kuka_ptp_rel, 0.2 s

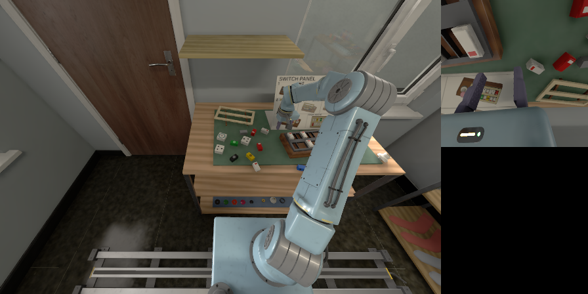R joints 28 42 26 88 -38 64 -25, 615 -121 94, 0 0 -100, -20 98 0, 51. Torso joints 414. Base. Camera 17 186 637, 64 1 -77, 2 -100 0

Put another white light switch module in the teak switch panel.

PTP_REL {A1 -5.90, A2 1.54, A3 -4.13, A4 -3.64, A5 2.61, A6 0.96, A7 15.72}
